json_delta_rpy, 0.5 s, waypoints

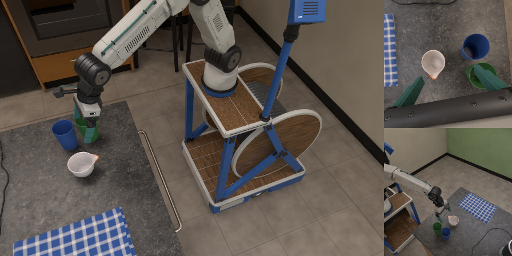R 886 227 160, 37 4 -93, 13 -99 1, 110. Camera 816 959 938, -26 -59 -77, -93 38 3

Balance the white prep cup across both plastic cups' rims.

{"arm": {"position": {"x": 24.3, "y": 55.0, "z": -64.2}, "rotation": {"roll": 0.3, "pitch": 0.7, "yaw": 4.7}}}
